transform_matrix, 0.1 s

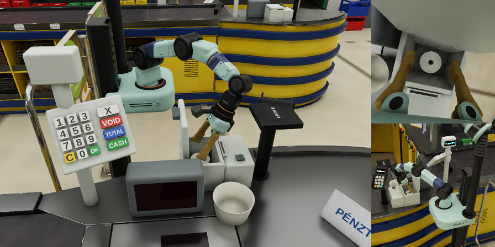R 208 -315 117, -46 -2 -89, -4 100 0, 74. Camera 103 -988 651, 8 83 -55, 100 -9 0
matrix: -0.884 -0.039 -0.465 0.208 -0.033 0.999 -0.022 -0.315 0.465 -0.004 -0.885 0.117; gripper: 0.074

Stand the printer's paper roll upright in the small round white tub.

matrix: -0.885 -0.040 -0.464 0.208 -0.034 0.999 -0.022 -0.315 0.464 -0.004 -0.886 0.090
